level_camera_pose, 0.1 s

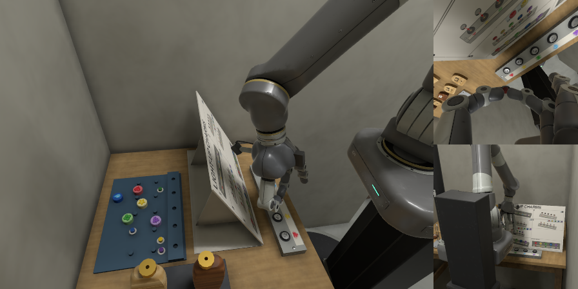R 172 466 357, 26 96 -14, 56 -3 83, 4, tips 0 -15 158, 30 96 176, 0 12 161, -30 95 176. Base. Camera 1451, 3 64 77, 100 -4 0
R543616339526596486556497583004t500500500i500500500m500500500r500500500 B500500500

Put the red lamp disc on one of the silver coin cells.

R547623338524595480567499574000t500504497i500499501m500494497
